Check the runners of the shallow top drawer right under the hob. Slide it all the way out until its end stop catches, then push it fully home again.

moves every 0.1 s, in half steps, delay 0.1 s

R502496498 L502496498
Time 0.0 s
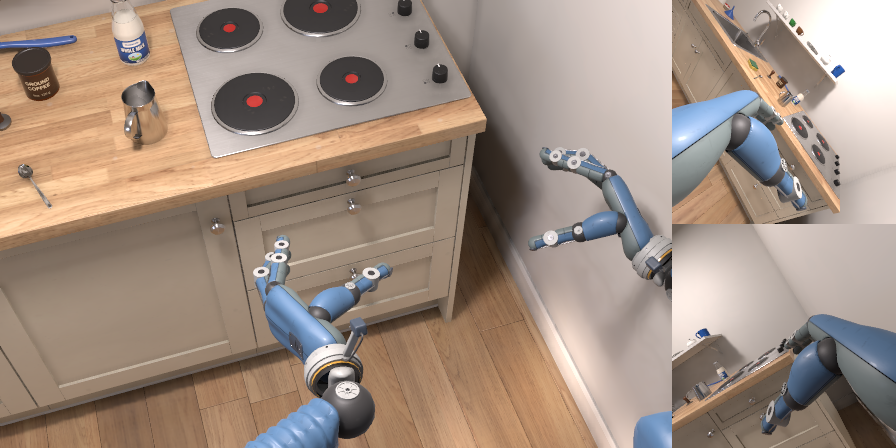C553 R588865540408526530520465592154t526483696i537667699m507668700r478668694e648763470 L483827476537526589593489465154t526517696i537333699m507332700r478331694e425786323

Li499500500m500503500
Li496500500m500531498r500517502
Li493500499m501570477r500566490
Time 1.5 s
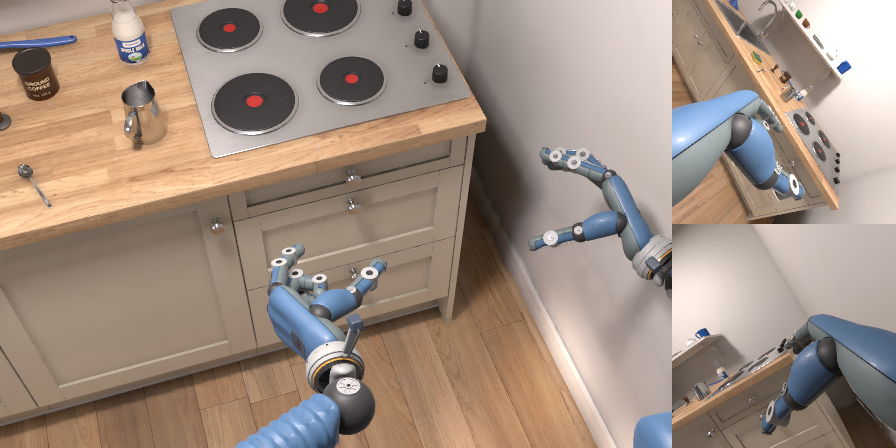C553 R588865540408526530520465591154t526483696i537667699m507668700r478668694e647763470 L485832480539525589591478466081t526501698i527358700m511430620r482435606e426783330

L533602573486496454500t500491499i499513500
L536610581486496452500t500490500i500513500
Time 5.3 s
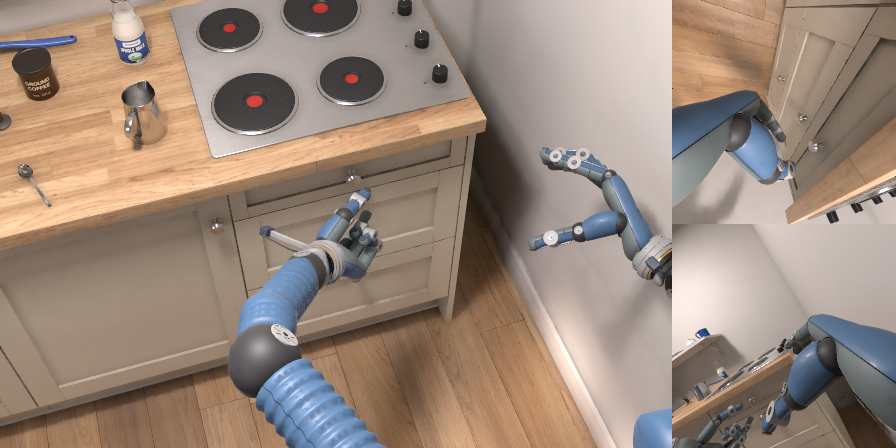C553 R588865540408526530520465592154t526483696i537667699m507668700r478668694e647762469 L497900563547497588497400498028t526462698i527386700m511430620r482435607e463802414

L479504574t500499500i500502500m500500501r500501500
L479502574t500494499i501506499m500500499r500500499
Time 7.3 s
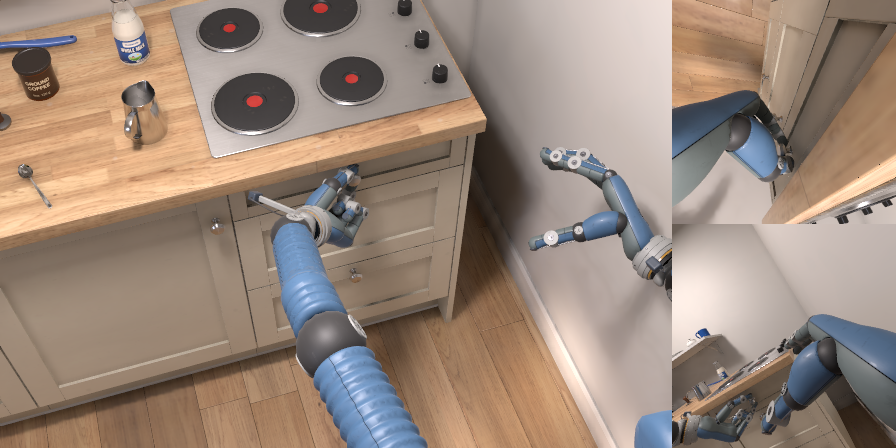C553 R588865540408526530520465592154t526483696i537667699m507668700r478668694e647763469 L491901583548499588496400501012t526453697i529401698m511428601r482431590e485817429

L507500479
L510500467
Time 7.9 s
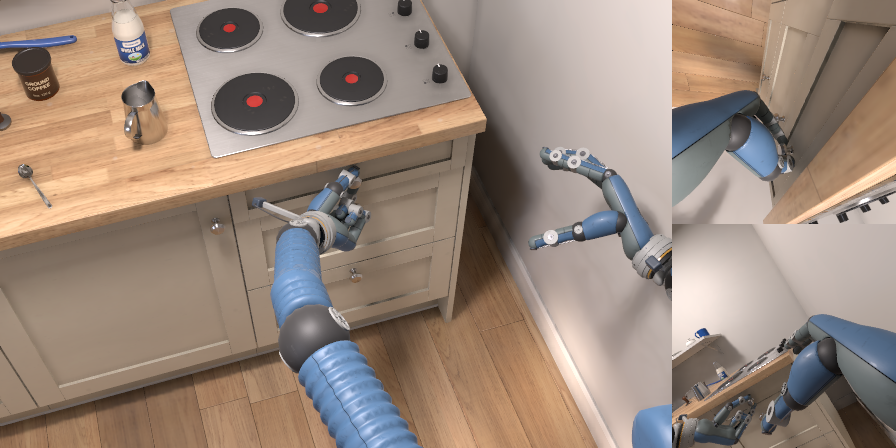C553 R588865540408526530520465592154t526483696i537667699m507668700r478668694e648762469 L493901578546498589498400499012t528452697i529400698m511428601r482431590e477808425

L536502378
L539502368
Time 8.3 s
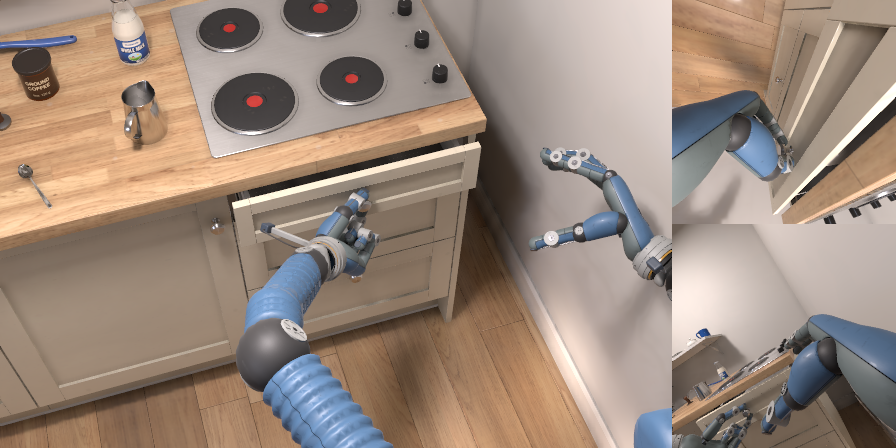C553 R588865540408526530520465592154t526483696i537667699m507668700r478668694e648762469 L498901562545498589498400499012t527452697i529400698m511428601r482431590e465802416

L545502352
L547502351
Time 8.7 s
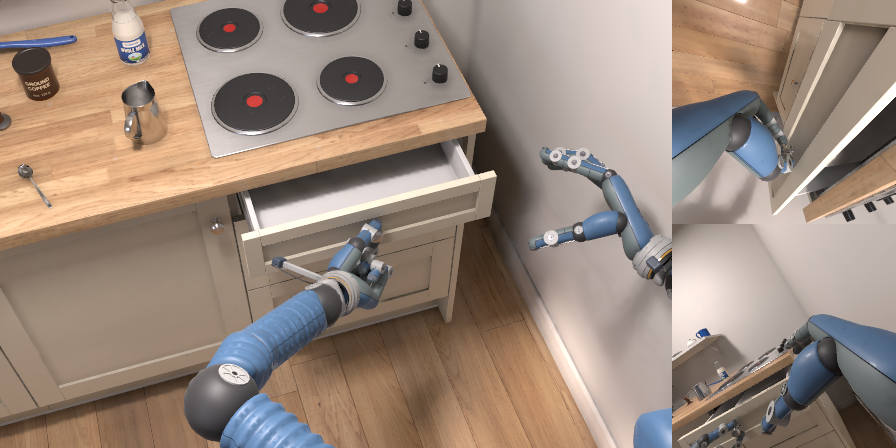C553 R588865540408526529519465592154t526483696i537667699m507668700r478668694e648762469 L505901539545499589498400500012t527452697i529400698m511428601r482431590e443807394

L545500352
L545500352
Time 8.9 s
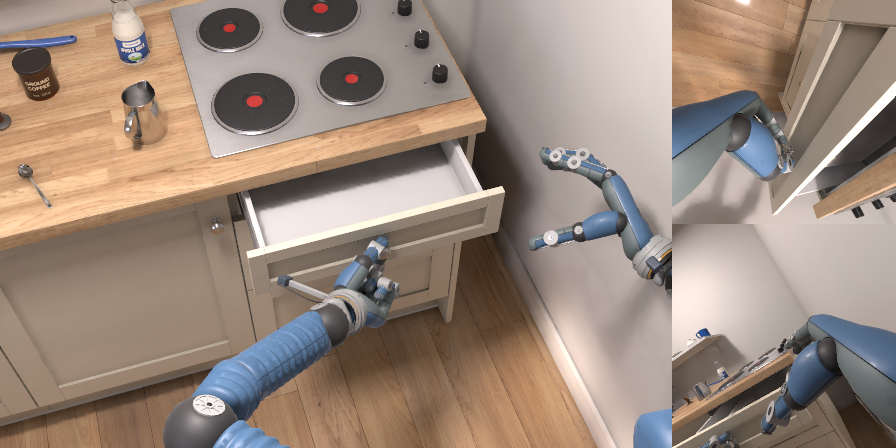C553 R588865540408526529519465592154t526483696i537667699m507668700r478668694e648762469 L508901530545499589498400500012t527452697i529400698m511428601r482431590e440810389

L545500352
L545500352
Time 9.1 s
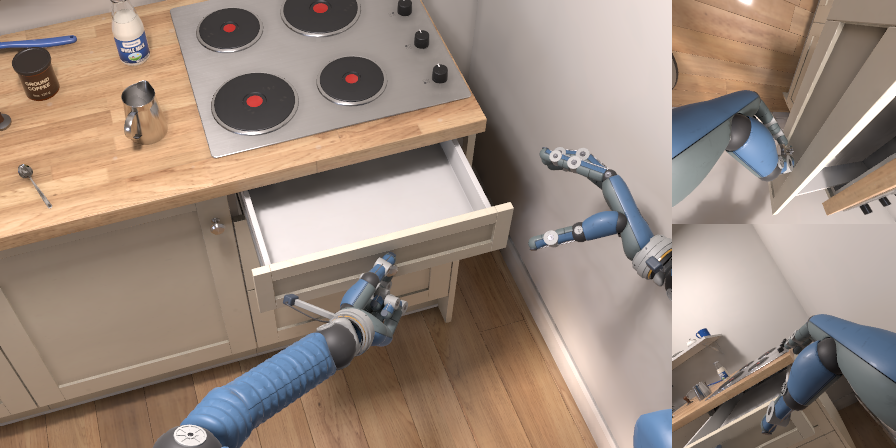C553 R588865540408526529520465592154t526483696i537667699m507668700r478668694e648763469 L512901517546499589498400500012t527452697i529400698m511428601r482431590e433817375

L545500352
L545500352
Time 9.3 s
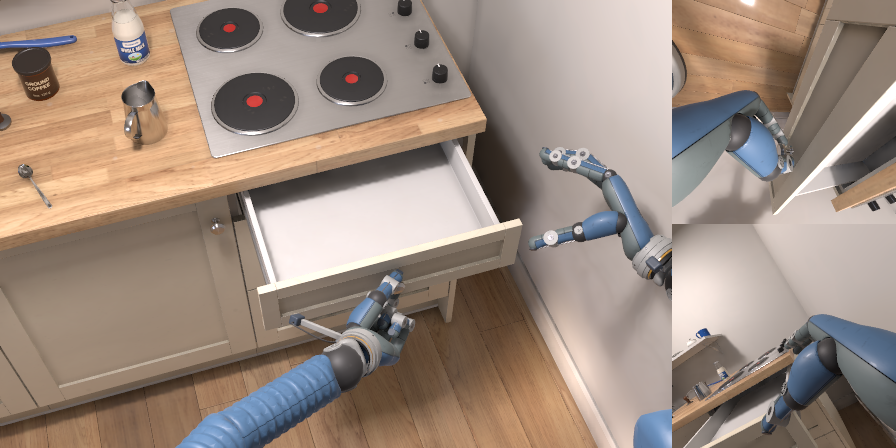C553 R588865540408526529519465592154t526483696i537667699m507668700r478668694e648763470 L514901509546499589498400500012t527452697i529400698m511428601r482431590e431819371

L545500354
L542500356
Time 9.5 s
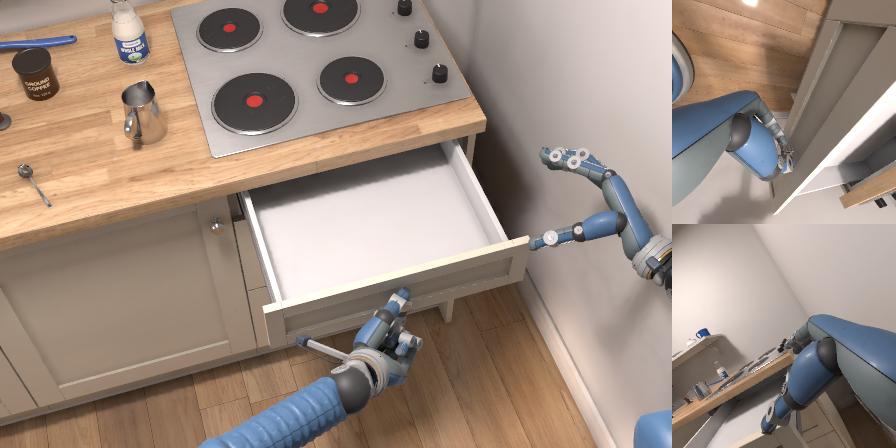C553 R588865540408526529520465592154t526483696i537667699m507668700r478668694e648763470 L518901495546499589498400500012t527452697i529400698m511428601r482431590e428824359

L539500368
L535498382
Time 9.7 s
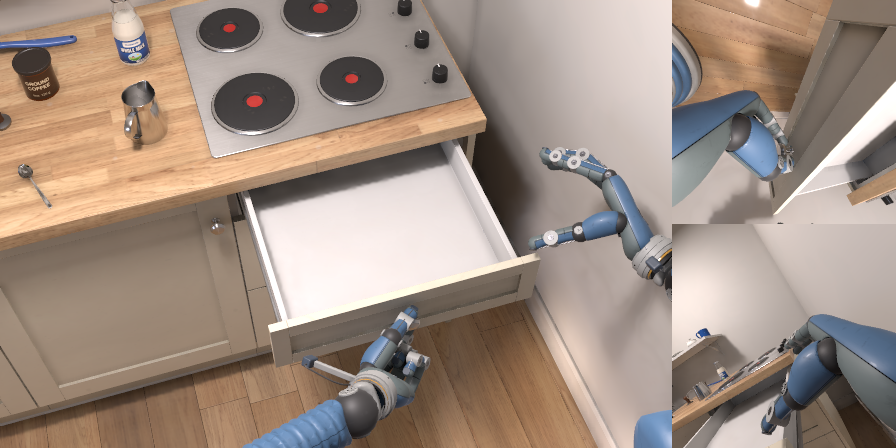C553 R588865540408526529520465592154t526483696i537667699m507668700r478668694e648763470 L521901487546499589498400500012t527452697i529400698m511428601r482431590e427825355

L528498407
L521498430
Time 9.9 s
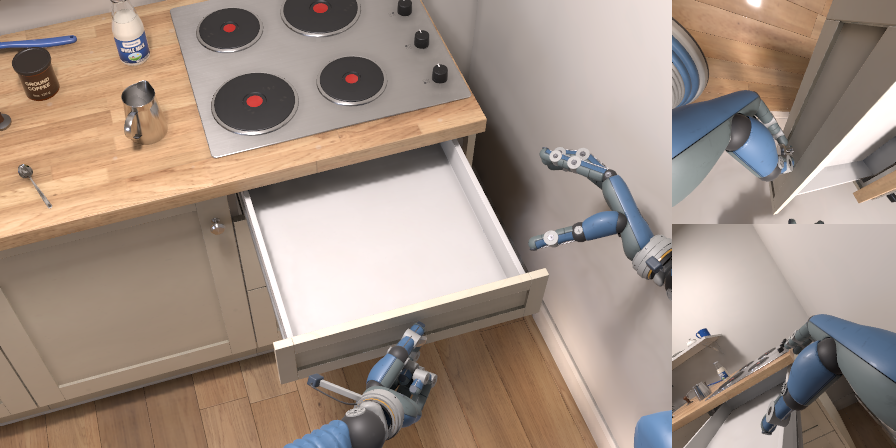C553 R588865540408526530520465592154t526483696i537667699m507668700r478668694e648763470 L523901479546499589498400500012t527452697i529400698m511428601r482431590e426827349

L512498455
hold
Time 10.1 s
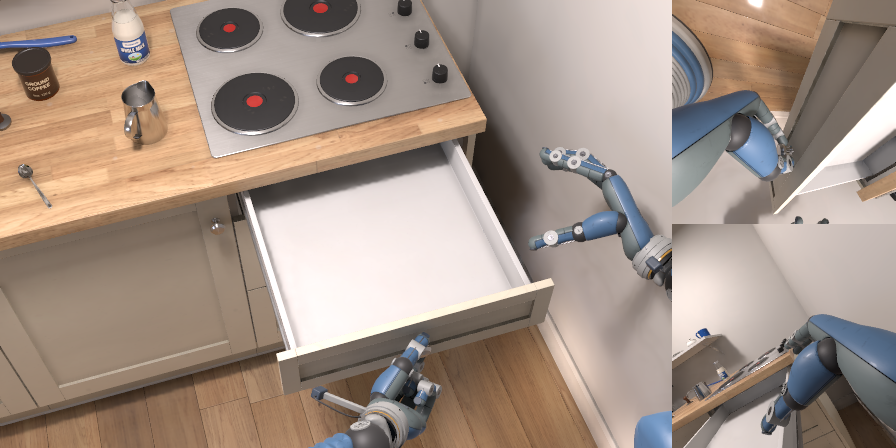C553 R588865540408526530520465592154t526483696i537667699m507668700r478668694e648763470 L525901473546499589497400500012t527452697i529400698m511428601r482431590e425828344

hold
hold
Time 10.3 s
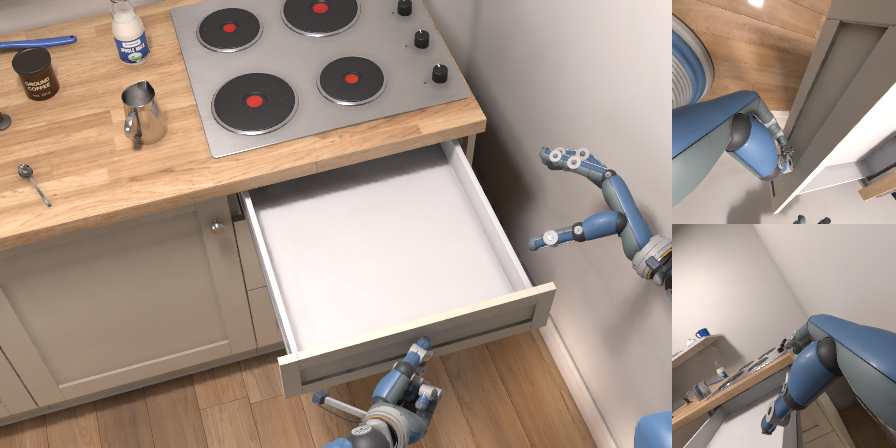C553 R588865540408526530520465592154t526483696i537667699m507668700r478668694e648763470 L525901472547498588497400500012t527452697i529400698m511428601r482431590e425828344

L501498492
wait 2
L503498488
L504498482
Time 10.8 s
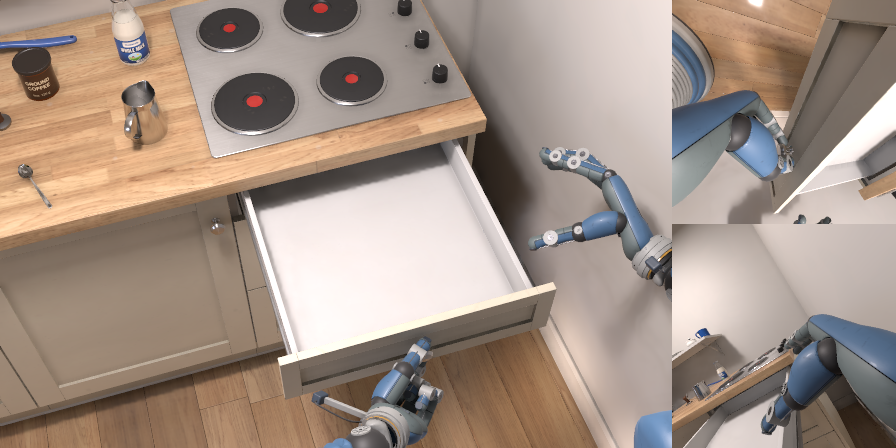C553 R588865540408526530520465592154t526483696i537667699m507668700r478668694e648763470 L525901472547498588497400500012t527452697i529400698m511428601r482431590e425828344

L505498478
L507498477
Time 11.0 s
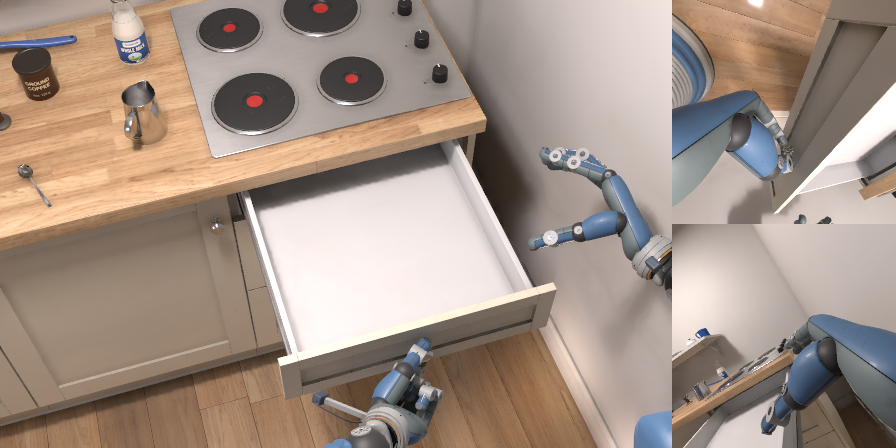C553 R588865540408526530520465592154t526483696i537667699m507668700r478668694e648763470 L526901472547498588497400500012t527452697i529400698m511428601r482431590e425828343

L507498477
L507498479
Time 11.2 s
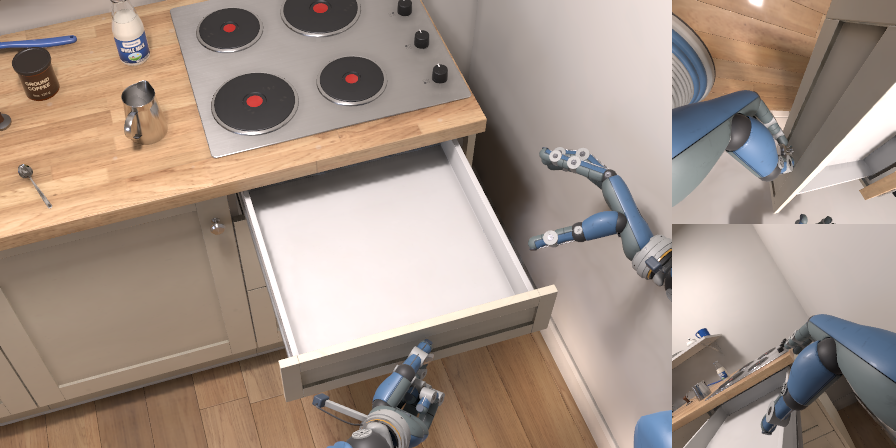C553 R588865540408526530520465592154t526483696i537667699m507668700r478668694e648763470 L526901470547498588497400500012t527452697i529400698m511428601r482431590e425829342

L507498477
L507498477
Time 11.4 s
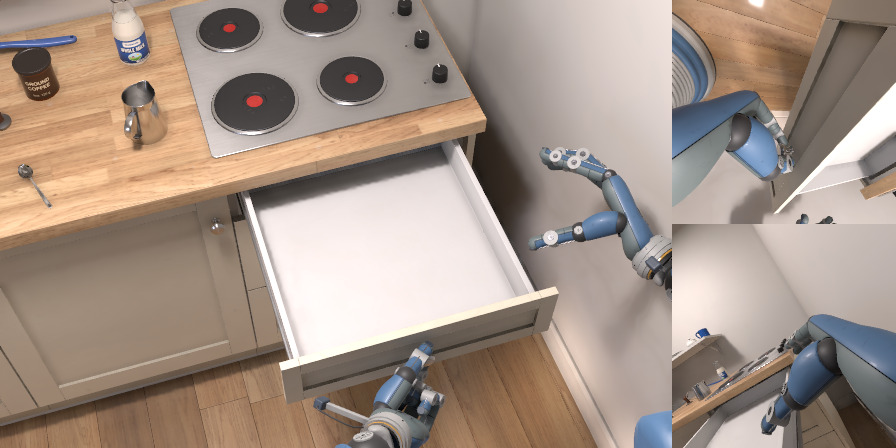C553 R588865540408526530520465592154t526483696i537667699m507668700r478668694e648763470 L526901470547498588497400499012t527452697i529400698m511428601r482431590e425829342

L508498471
L500498498
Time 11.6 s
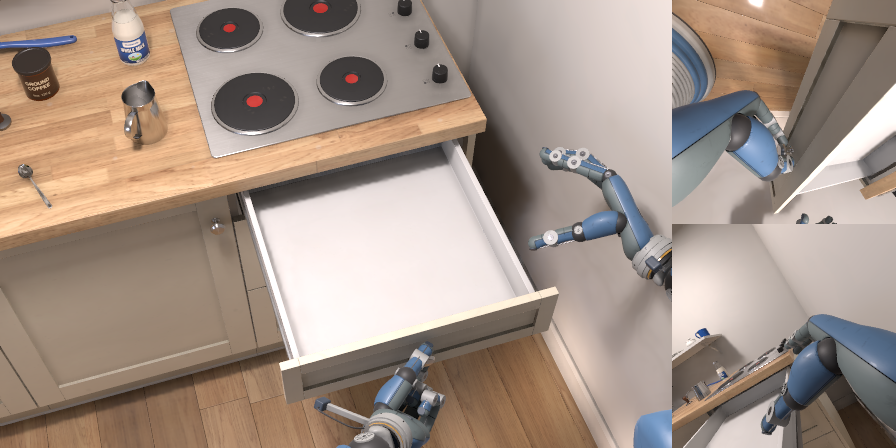C553 R588865540408526530520465592154t526483696i537667699m507668700r478668694e648763470 L526901469546498589497400499012t527452697i529400698m511428601r482431590e425829342

hold
L500498500
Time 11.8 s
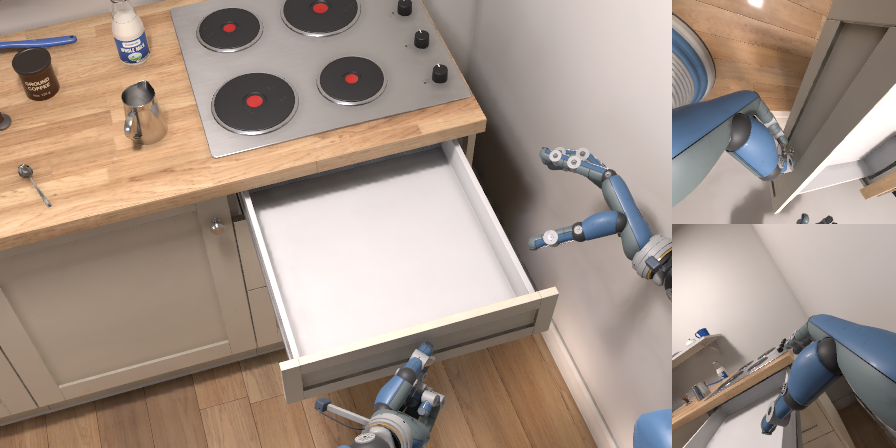C553 R588865540408526530520465592154t526483696i537667699m507668700r478668694e648763470 L526901469546498589498400499012t528452697i529400698m511428601r482431590e425829342

hold
hold
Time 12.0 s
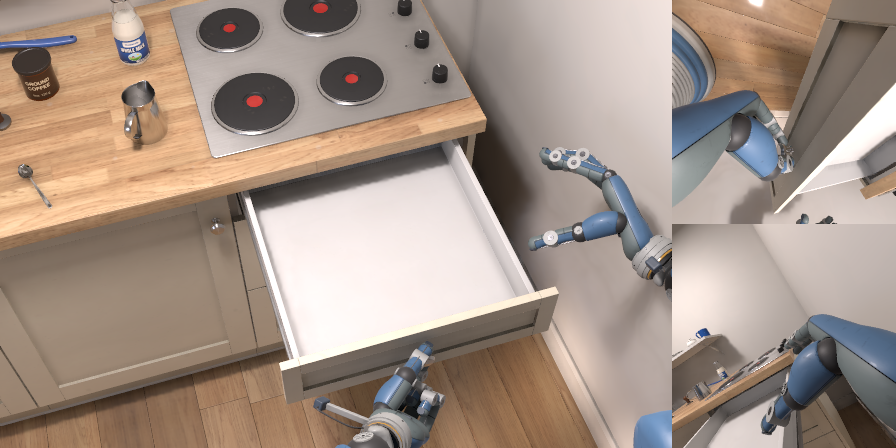C553 R588865540408526530520465592154t526483696i537667699m507668700r478668694e647763469 L526901470547498588497400499012t527452697i529400698m511428601r482431590e425829342

L501498496
L498498502
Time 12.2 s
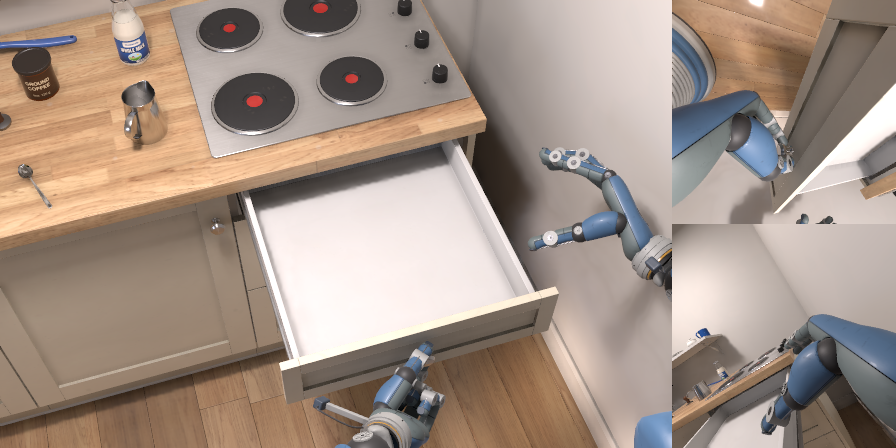C553 R588865540408526530520465592154t526483696i537667699m507668700r478668694e647763469 L526901470547498588497400500012t527452697i529400698m511428601r482431590e425829342

L494498515
L487498541
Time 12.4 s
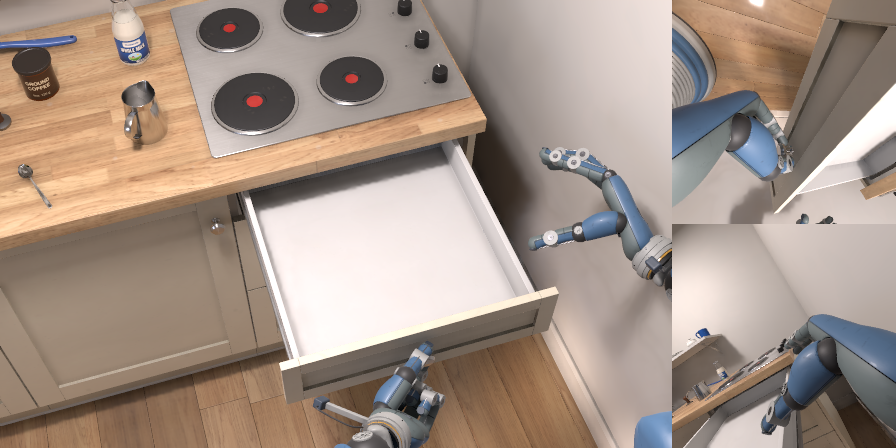C553 R588865540408526530520465592154t526483696i537667699m507668700r478668694e648763470 L526901470547498588497400500012t526452697i529401698m511428601r482431590e425828342

L476498578
L464498612
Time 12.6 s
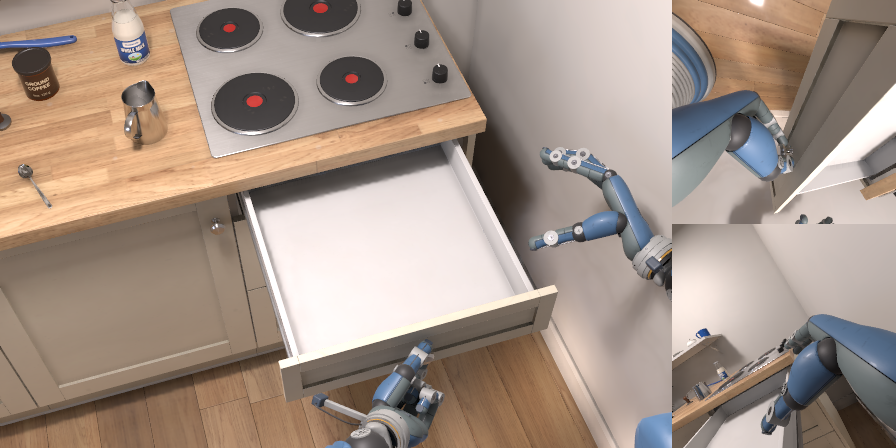C553 R588865540408526530520465591154t526483696i537667699m507668700r478668694e648763470 L526901472547498588496400500012t526452697i529401698m511428601r482431590e425828343

L457498636
L453498647
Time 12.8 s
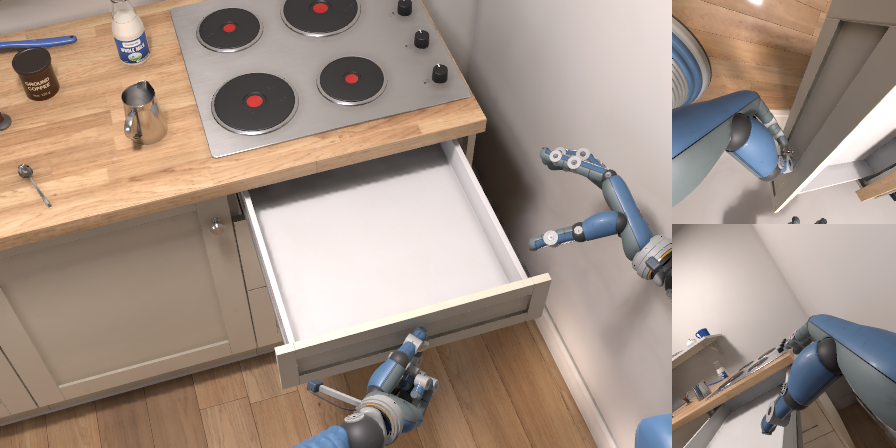C553 R588865540408526530520465592154t526483696i537667699m507668700r478668694e648763470 L522901483548498588496400500012t526452697i529401698m511428601r482431590e426826351

L453498651
L452496653
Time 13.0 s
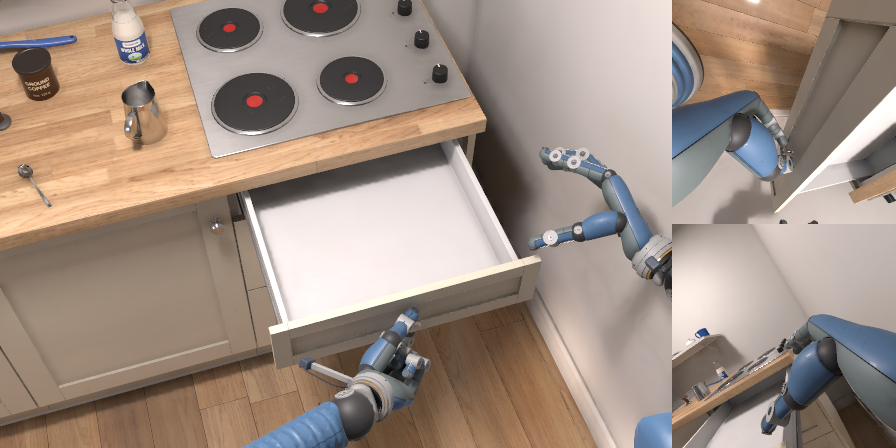C553 R588865540408526530520465592154t526483696i537667699m507668700r478668694e648763470 L519901492548498588496400500012t526453697i529401698m511428601r482431590e427825355

L452496653
L452498653
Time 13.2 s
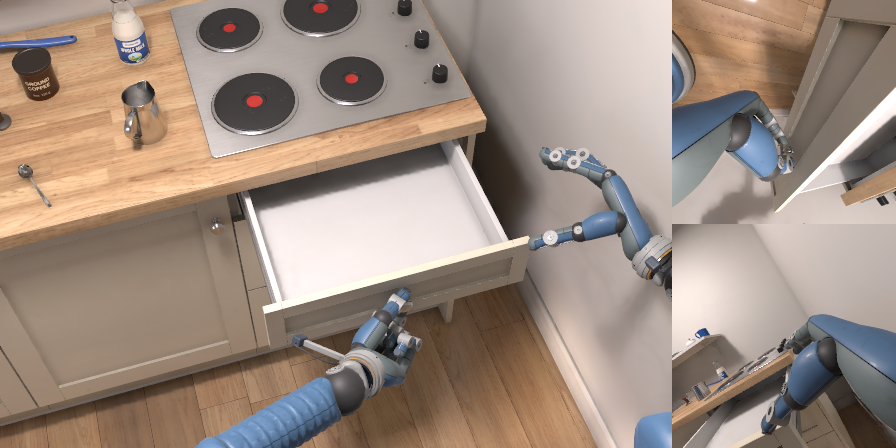C553 R588865540408526530520465591154t526483696i537667699m507668700r478668694e648763470 L516901503548497588495400499012t526453697i529401698m511428601r482431590e429822363

L454498653
L454498653
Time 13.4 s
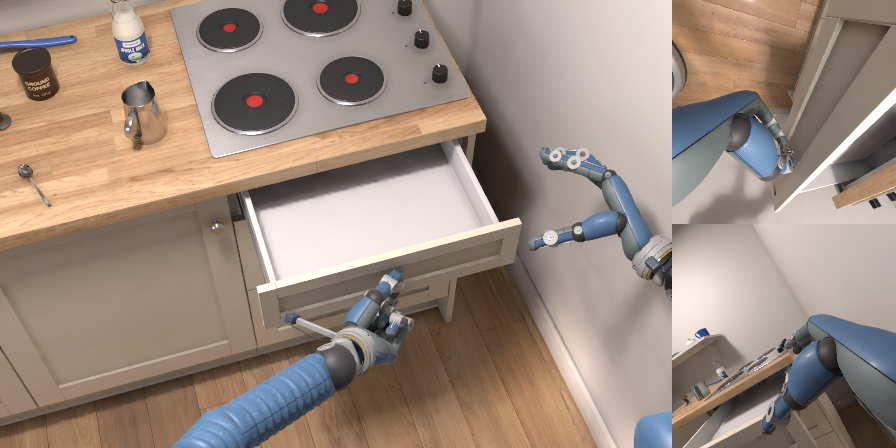C553 R588865540408526530520465591154t526483696i537667699m507668700r478668694e648763470 L511902518548497588495400499012t526453697i529402698m511428601r482431590e434815377

L454498653
L454498653t505468490i504523492
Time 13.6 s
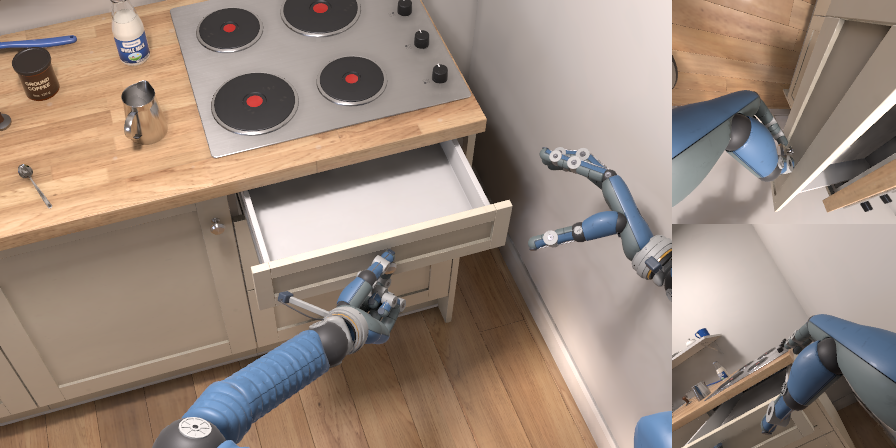C553 R588865540408526530520465591154t526483696i537667699m507668700r478668694e648763470 L508902530548497587495400499012t526453697i529402698m511428601r482431590e439810387

L452498653
L452498653
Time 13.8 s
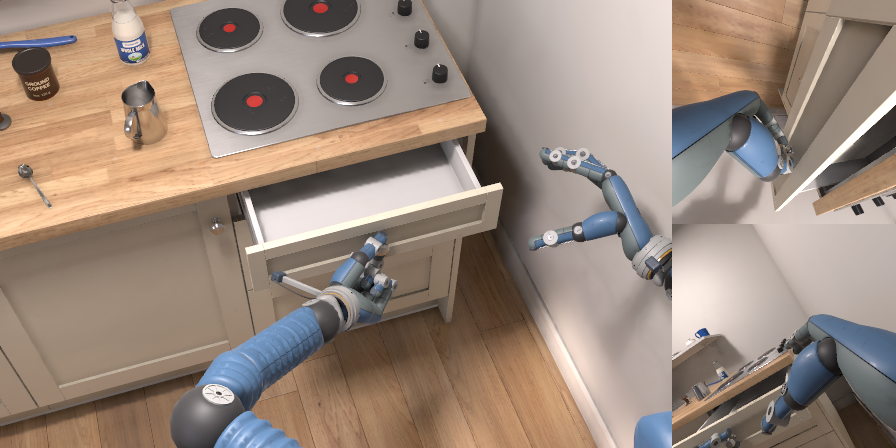C553 R588865540408526530520465591154t526483696i537667699m507668700r478668694e648763469 L505902539548497587495400499013t526453697i529402698m511428601r482431590e443808392

L453498651
L455496648
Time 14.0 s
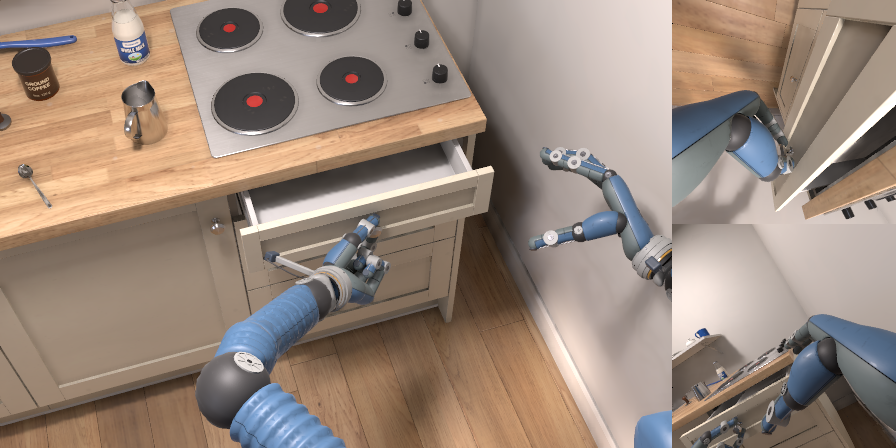C553 R588865540408526530520465591154t526483696i537667699m507668700r478668694e648763469 L501902550549497587495400499013t526454697i529402698m511428601r482431590e451803403

L458496640
L462496626499494504500
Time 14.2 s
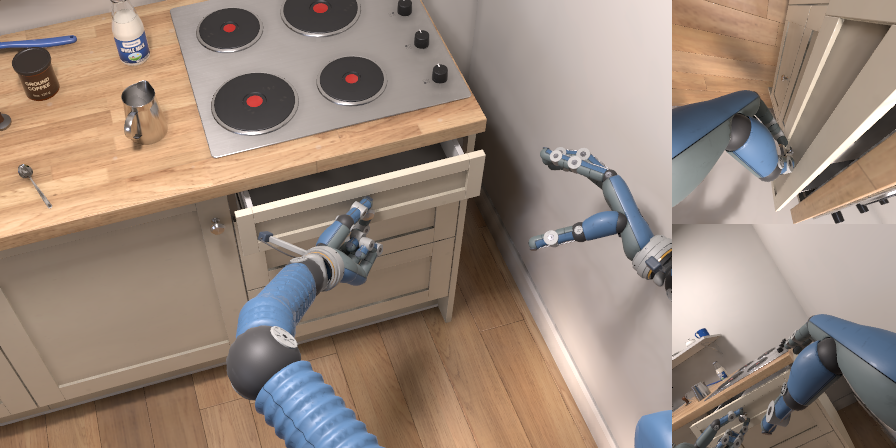C553 R588865540408526530520465591154t526483696i537667699m507668700r478668694e648762469 L498902562549497587495400499013t526453697i529402698m511428601r482431590e462802413

L468496609
L475496586
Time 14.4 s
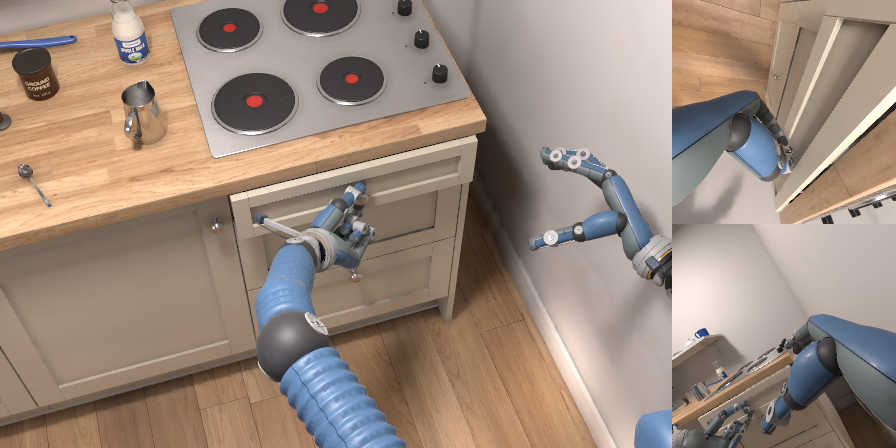C553 R588865540408526530520465592154t526483696i537667699m507668700r478668694e648762469 L494902574549497587495400500012t526453697i529402698m511428601r482431590e476807424

L482496564
L488498543t503484496i502512497
